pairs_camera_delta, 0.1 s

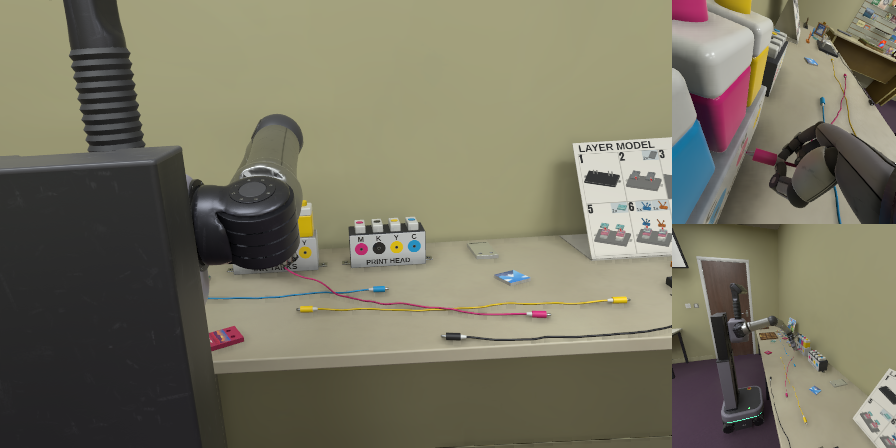R -127 97 1272, 4 73 68, 95 18 -26, 0, tips 13 31 90, 16 44 92, 5 38 52, -9 36 46. Base. Camera 490, -6 -96 -29

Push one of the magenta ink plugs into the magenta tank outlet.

position x=+0 y=-2 z=+6 grip=+1 thumb thumb_x=+3 thumb_y=+9 thumb_z=-4 index index_x=+2 index_y=-9 index_z=-6 middle middle_x=+0 middle_y=+0 middle_z=+0 ring ring_x=+0 ring_y=+0 ring_z=+0 | base forward=+0 left=+0 turn_left=+0.0
